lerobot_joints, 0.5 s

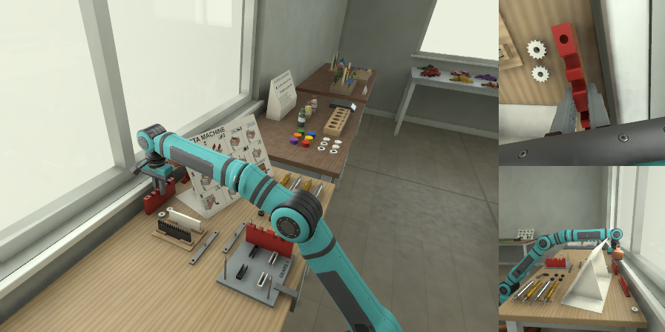R joints 6 39 48 0 93 84, 1011 -95 63, 0 0 -100, 100 0 0, 16. Base. Camera 358 576 740, 34 -78 -53, -90 -43 6
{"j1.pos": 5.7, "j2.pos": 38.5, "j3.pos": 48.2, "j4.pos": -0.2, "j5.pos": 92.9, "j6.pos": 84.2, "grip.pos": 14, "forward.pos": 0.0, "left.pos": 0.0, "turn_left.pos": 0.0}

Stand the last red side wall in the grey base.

{"j1.pos": 4.4, "j2.pos": 37.3, "j3.pos": 47.3, "j4.pos": -0.1, "j5.pos": 95.2, "j6.pos": 81.9, "grip.pos": 0, "forward.pos": 0.0, "left.pos": 0.0, "turn_left.pos": 0.0}
